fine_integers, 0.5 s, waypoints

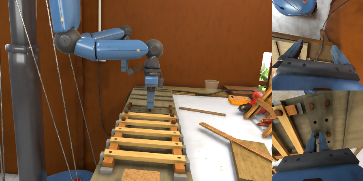R 425 -242 72, 0 0 -100, 22 98 0, 14. L 364 305 137, 0 -1 -100, 21 98 -1, 94. Base. Camera 241 -1128 349, 13 96 -24, 99 -13 4
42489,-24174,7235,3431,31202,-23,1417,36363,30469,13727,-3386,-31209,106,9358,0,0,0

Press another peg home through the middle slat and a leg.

42537,-24610,10356,3431,31205,-21,0,36361,30474,13723,-3386,-31209,105,9358,-8,5,0
